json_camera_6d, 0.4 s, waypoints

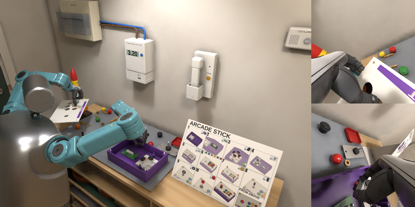R -86 213 1210, -2 97 24, 99 5 -11, 12, tips 15 28 124, 15 66 126, 7 45 63. L -506 -15 1464, 2 87 49, -15 49 -86, 65, tips 16 -7 125, 21 -88 125, 4 -85 126. Base. Camera 842, -1 -89 -46
{"right": {"position": [-0.086, 0.213, 1.210], "rotation": [0.122, -0.238, 0.964, 0.992, 0.048, -0.114], "gripper": 0.012, "thumb": [0.015, 0.028, 0.124], "index": [0.015, 0.066, 0.126], "middle": [0.007, 0.045, 0.063]}, "left": {"position": [-0.506, -0.015, 1.464], "rotation": [0.988, 0.062, -0.142, -0.154, 0.490, -0.858], "gripper": 0.065, "thumb": [0.016, -0.007, 0.125], "index": [0.021, -0.088, 0.125], "middle": [0.004, -0.085, 0.126]}, "base": [0.000, 0.000, 0.000]}

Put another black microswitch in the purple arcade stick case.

{"right": {"position": [-0.071, 0.248, 1.152], "rotation": [0.414, -0.193, 0.889, 0.906, 0.183, -0.382], "gripper": 0.000, "thumb": [0.016, 0.040, 0.121], "index": [0.017, 0.054, 0.123], "middle": [0.007, 0.045, 0.063]}, "left": {"position": [-0.506, -0.015, 1.463], "rotation": [0.988, 0.063, -0.141, -0.154, 0.484, -0.861], "gripper": 0.050, "thumb": [0.018, -0.037, 0.121], "index": [0.020, -0.068, 0.123], "middle": [0.004, -0.076, 0.124]}, "base": [0.000, 0.000, 0.000]}
